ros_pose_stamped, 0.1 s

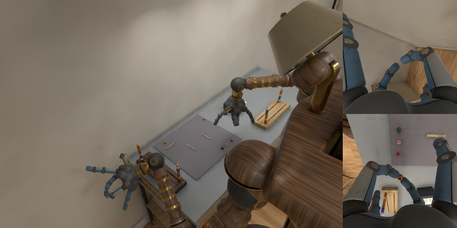R 510 -339 1000, 1 0 -100, 71 -70 1, 12, tips 0 -15 162, 116 0 177, 0 16 161, -116 0 177. L 646 509 1066, 43 83 -36, 79 -54 -28, 12, tips 0 16 163, 144 0 159, 0 -16 163, -143 0 160. Base. Camera -98 653 2023, 60 -49 -63, -69 -72 -10
right_pose: {position: {x: 0.5097, y: -0.3390, z: 1.0002}, orientation: {x: 0.922, y: 0.386, z: 0.005, w: 0.001}}
right_gripper: {position: 0.0120}
right_thumb: {thumb_x: 0.0000, thumb_y: -0.0152, thumb_z: 0.1617}
right_index: {index_x: 0.1165, index_y: 0.0003, index_z: 0.1769}
right_middle: {middle_x: 0.0003, middle_y: 0.0164, middle_z: 0.1614}
right_ring: {ring_x: -0.1164, ring_y: 0.0000, ring_z: 0.1771}
left_pose: {position: {x: 0.6457, y: 0.5086, z: 1.0659}, orientation: {x: -0.763, y: -0.315, z: -0.433, w: 0.363}}
left_gripper: {position: 0.0120}
left_thumb: {thumb_x: 0.0000, thumb_y: 0.0160, thumb_z: 0.1626}
left_index: {index_x: 0.1440, index_y: 0.0002, index_z: 0.1595}
left_middle: {middle_x: 0.0002, middle_y: -0.0156, middle_z: 0.1626}
left_ring: {ring_x: -0.1431, ring_y: 0.0000, ring_z: 0.1602}
base: {forward: 0.0000, left: 0.0000, turn_left: 0.000}

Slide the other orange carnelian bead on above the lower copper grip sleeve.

right_pose: {position: {x: 0.5054, y: -0.3878, z: 1.0193}, orientation: {x: 0.923, y: 0.386, z: 0.002, w: 0.002}}
right_gripper: {position: 0.0000}
right_thumb: {thumb_x: 0.0000, thumb_y: -0.0118, thumb_z: 0.1597}
right_index: {index_x: 0.1171, index_y: 0.0003, index_z: 0.1763}
right_middle: {middle_x: 0.0002, middle_y: 0.0105, middle_z: 0.1576}
right_ring: {ring_x: -0.1170, ring_y: 0.0000, ring_z: 0.1766}
left_thumb: {thumb_x: 0.0000, thumb_y: 0.0161, thumb_z: 0.1626}
left_index: {index_x: 0.1463, index_y: 0.0002, index_z: 0.1573}
left_middle: {middle_x: 0.0002, middle_y: -0.0153, middle_z: 0.1620}
left_ring: {ring_x: -0.1469, ring_y: 0.0000, ring_z: 0.1565}
